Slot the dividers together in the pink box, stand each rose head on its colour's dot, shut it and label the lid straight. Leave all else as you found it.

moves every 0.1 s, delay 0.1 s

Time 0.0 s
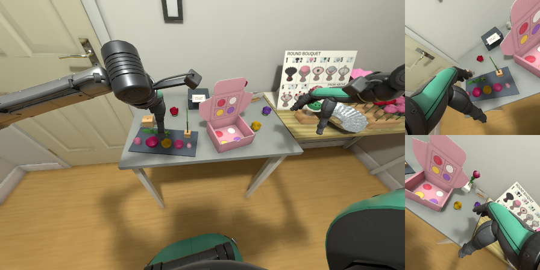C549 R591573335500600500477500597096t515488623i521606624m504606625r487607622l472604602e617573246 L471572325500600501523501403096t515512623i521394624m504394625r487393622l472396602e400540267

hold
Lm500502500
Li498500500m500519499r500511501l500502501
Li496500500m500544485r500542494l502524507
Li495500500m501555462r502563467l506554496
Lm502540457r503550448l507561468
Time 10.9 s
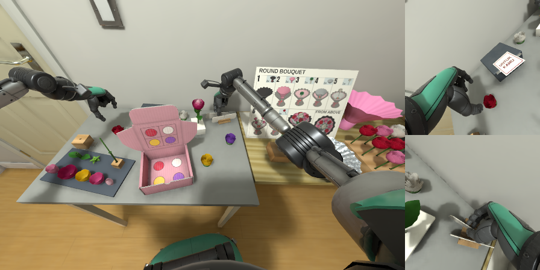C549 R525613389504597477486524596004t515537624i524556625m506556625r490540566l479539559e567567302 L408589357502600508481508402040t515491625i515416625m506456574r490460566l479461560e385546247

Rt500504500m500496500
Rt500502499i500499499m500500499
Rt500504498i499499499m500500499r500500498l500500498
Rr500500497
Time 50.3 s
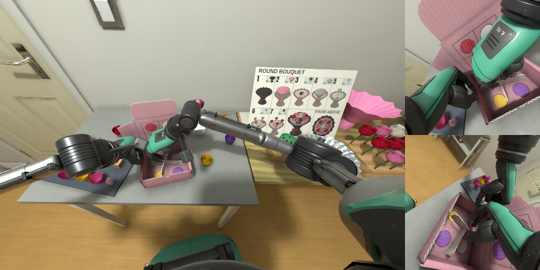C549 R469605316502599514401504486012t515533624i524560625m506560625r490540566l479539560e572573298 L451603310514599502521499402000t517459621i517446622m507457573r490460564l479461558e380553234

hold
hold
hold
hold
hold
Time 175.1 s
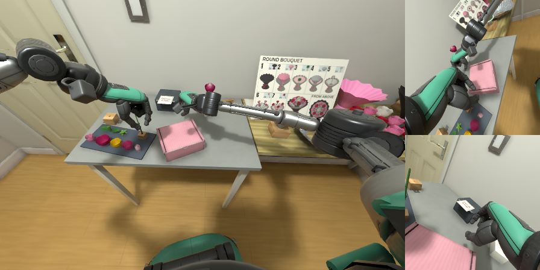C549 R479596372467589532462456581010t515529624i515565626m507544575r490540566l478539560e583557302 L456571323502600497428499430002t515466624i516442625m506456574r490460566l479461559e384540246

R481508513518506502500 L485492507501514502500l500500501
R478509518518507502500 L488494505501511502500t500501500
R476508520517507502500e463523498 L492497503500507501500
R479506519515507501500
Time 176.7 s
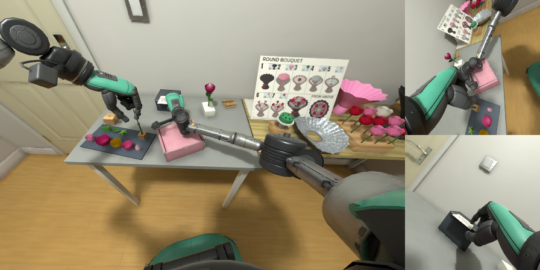C549 R463602392474564572477423560010t515529624i515565626m507544575r490540566l478539560e554573299 L449568326497600498414497449004t515467624i516439626m506456575r490460567l479461560e385539249

hold
R500499502
R500499500
hold
Rt500504500i500497500
Rt500506500i500494500
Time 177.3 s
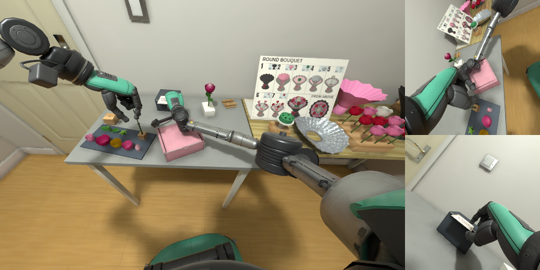C549 R463602394474564572478423560010t515529624i515565626m507544575r490540566l478539560e552573300 L449568326497600498414497449004t515467624i516439626m506456575r490460567l479461560e385539249

hold
Rt500505500i501494500
Rt500505500i501494500
Rt500505500i501494500
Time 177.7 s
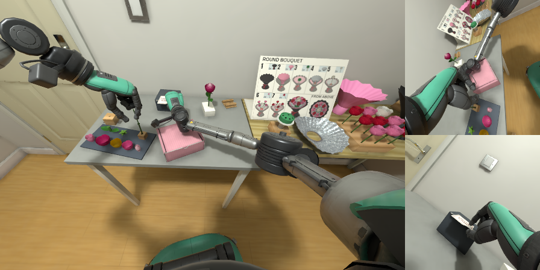C549 R463602394474564572478423560000t515535625i516558626m507544575r490540566l478539560e552573300 L449568326497600498414497449004t515467624i516439626m506456575r490460567l479461560e385539249

Rt500505500i501494500
Rt500505500
Rt501505498i501494497l500500499
Rt501513494i502486494m500500497r500500497l501500497
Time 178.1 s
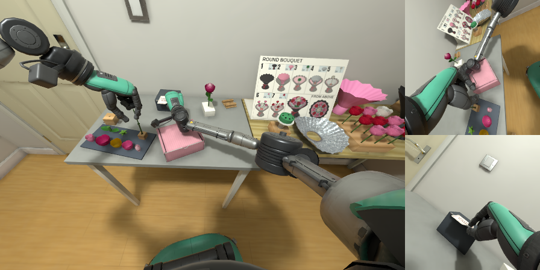C549 R463601394474564572478423560000t515539625i517554626m506544575r490540566l478539560e552573300 L449568326497600498414497449004t515467624i516439626m506456575r490460567l479461560e385539249

Rt503521491i504479490
Rt502523490i504479490m500500497r500500497l501500497
Rm500500497r500500497l501500497
Rt502520491i504478489m500500497
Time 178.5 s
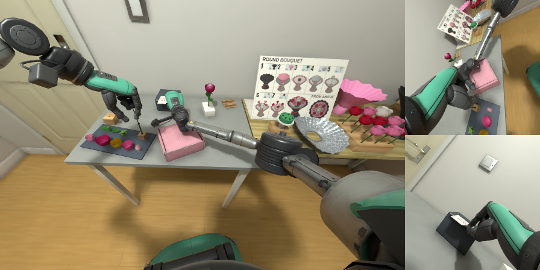C549 R463601394474564572478423560000t516542624i516552626m506544571r491540563l479539557e552573300 L449568326497600498414497449004t515467624i516439626m506456575r490460567l479461560e385539249

Rm500500497r500500497l500500498
Rm500500497r500500497l500500498
hold
Rt501518492m500500497r499501497l500501498
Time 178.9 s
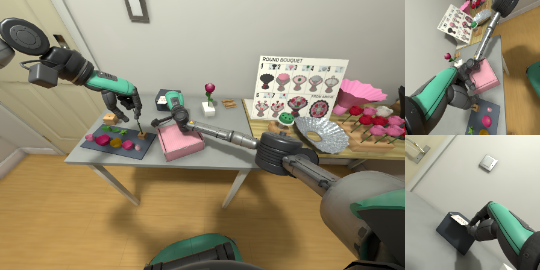C549 R463601394474564572478423560000t516542623i517553626m507544567r491540559l479539554e552573300 L449568326497600498414497449004t515467624i516439626m506456575r490460567l479461560e385539249

hold
Rm500500497
Rm500501498r500501499l500501499
R499500499499500495500
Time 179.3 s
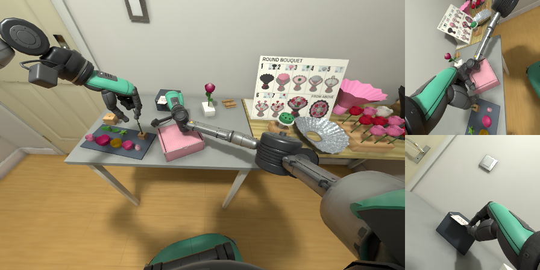C549 R463601394474564572478423560000t516542623i517553626m507544564r490540557l479540552e552573300 L449568326497600498414497449004t515467624i516439626m506456575r490460567l479461560e385539249

R498500499499500490500
R498499499499499486500m500501499r500502499l500501499
R498499499499499483500e497486508
R498499499498500482500
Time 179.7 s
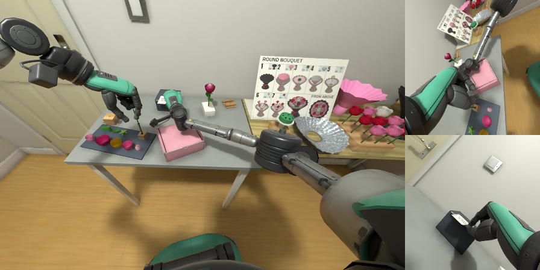C549 R462601394483568572467427560000t516542623i517553626m507545563r490542556l478542551e551569302 L449568326497600498414497449004t515467624i516439626m506456575r490460567l479461560e385539249

R498498499498500481500
R498499500498500481500
R498499500498500481500
R499499500498500482500
